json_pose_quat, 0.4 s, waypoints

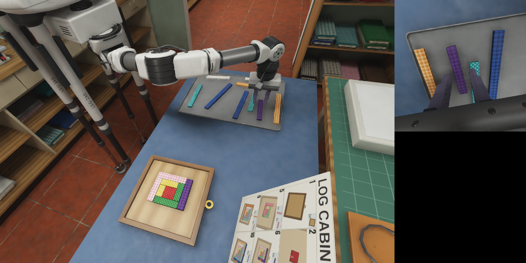R 807 206 78, 0 -1 -100, -95 -31 1, 32. Base. Camera 958 -429 638, -40 50 -77, 84 54 -9
{"arm": {"position": [0.807, 0.206, 0.078], "rotation": [0.003, 0.808, -0.589, 0.000], "gripper": 0.032}, "base": [0.000, 0.000, 0.000]}

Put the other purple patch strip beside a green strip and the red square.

{"arm": {"position": [0.811, 0.227, 0.067], "rotation": [0.000, 0.798, -0.602, -0.001]}}
